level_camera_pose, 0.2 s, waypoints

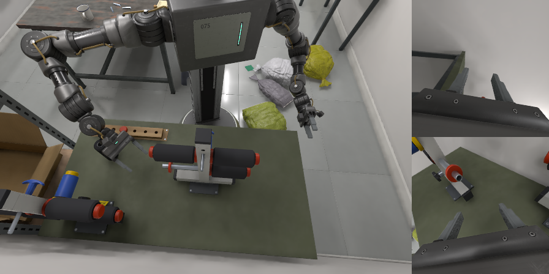R -278 741 271, 66 60 -44, -57 2 -82, 81. L 514 828 447, -5 -14 -99, -9 -99 14, 52. Base. Camera 884, 0 89 45, 100 0 0
R431685318566560456443502418081 L629707362495486401491401514052 B500500500

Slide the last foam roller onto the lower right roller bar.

R417680323551562441424502436081
